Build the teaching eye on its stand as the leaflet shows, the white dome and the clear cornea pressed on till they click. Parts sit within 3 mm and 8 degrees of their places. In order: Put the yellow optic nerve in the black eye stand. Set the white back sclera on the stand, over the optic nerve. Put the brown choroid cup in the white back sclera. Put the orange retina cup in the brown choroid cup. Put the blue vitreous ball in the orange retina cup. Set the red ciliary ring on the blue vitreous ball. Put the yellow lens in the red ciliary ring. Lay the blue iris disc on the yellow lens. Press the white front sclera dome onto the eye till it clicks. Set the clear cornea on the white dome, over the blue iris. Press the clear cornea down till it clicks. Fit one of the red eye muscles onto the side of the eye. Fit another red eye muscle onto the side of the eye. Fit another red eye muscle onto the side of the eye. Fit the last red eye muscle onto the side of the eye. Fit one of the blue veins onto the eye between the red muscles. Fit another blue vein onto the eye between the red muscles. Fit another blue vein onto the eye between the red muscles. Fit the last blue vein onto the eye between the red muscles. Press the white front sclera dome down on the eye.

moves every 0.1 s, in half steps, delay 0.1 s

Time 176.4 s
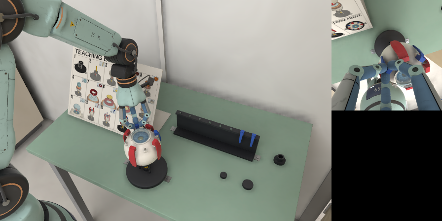C544 R468660407506598482529481406006t500492643i511504645m487504645e421544366

R503500502500504500500
Rm509497496
hold
Ri491499496
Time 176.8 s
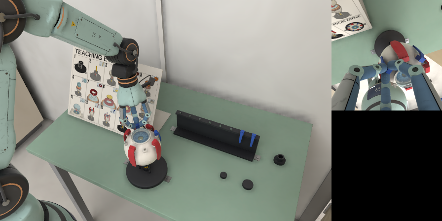C544 R468660407505598482527481406006t500492643i511504645m487504645e421544366

hold
hold
Ri495499498m505499498
Ri500499500m501500500
Rt500498500i502501500m498501500
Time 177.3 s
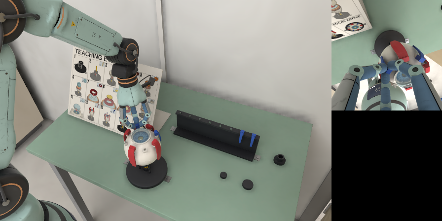C544 R468660407506598482527481406007t500492643i511504645m487504645e421544366

Rt500496500i503502500m497502500
hold
hold
R501490498t500496502i502503500m500502500
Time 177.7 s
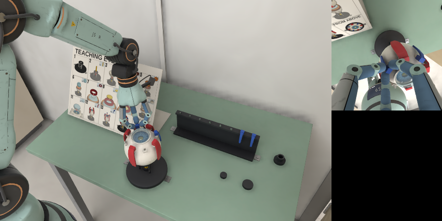C544 R468660407506598482527481406013t500489643i514505645m484506645e421544366

R501476498t500494503i502503501m500503501
R500462500502494501500t500493503i503504501m498503501
R502454501503486502500t500495502m498503501
R517460499503476502500t500496501
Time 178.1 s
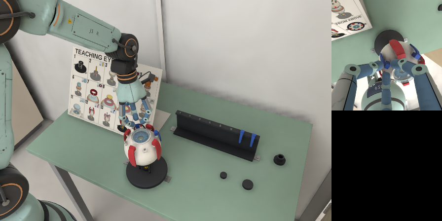C544 R468655407506598483529482406020t500483645i516508646m483508646e419543364

R545474500503468502500
R573492501507454504500i501501500
R596506501510434504500
R608516502511418502500
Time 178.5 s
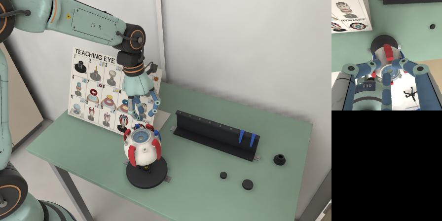C544 R477649407507599488553487416025t500479646i518510646m482510646e420542362

R609524503510410499500
R605528502510406495500
R602530500510406492500
R599530501510406488500
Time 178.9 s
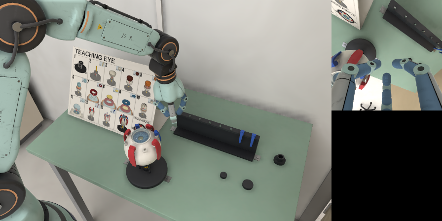C544 R501654408510599502593492465026t500479646i518510646m482510646e433548365

R599530501510406485500
R602530500507408481500
R608532502508408477500
R609534503506412475500
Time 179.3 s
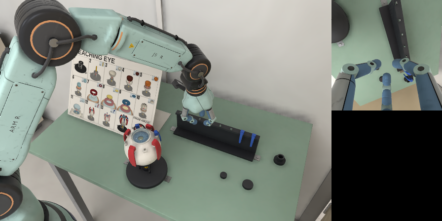C544 R523660409513598517593482533026t500479646i518510646m482510646e447556365

R612534502504420474500
R602532503505436477500
R588528503505452482500
R562524503503472488500
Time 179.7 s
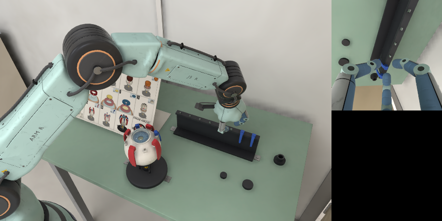C544 R547667410516594530554466577026t500479646i518510646m482510646e464571365

R532526501502488494500
R512518500
R503508502
hold
